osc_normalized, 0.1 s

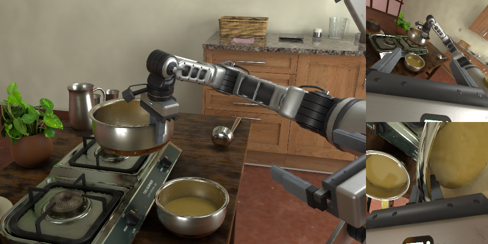R 380 -473 198, 1 -16 -99, 9 -98 16, 16. L 407 56 373, -7 -100 -7, -96 5 26, 110. Camera 818 375 614, -49 -79 -36, -85 52 1

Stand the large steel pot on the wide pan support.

[0.020, -0.132, 0.001, 0.000, 0.000, 0.000, 1.00, 0.000, 0.000, 0.000, 0.000, 0.000, 0.000, -1.00]
